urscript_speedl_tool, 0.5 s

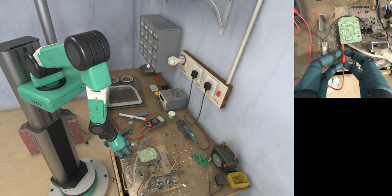R -57 733 521, 44 89 12, 26 0 -97, 6, tips 18 -11 147, 18 11 147, -18 7 145, -18 -7 145. Camera 779, 3 61 80, 100 -5 0

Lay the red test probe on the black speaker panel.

speedl(in_tool([-0.067, 0.006, -0.057, 0.00, 0.00, 0.00]), a=5)
rq_move(243)
set_thumb([0.000, 0.000, 0.000])
set_index([0.000, 0.000, 0.000])
set_middle([0.000, 0.000, 0.000])
set_ring([0.000, 0.000, 0.000])
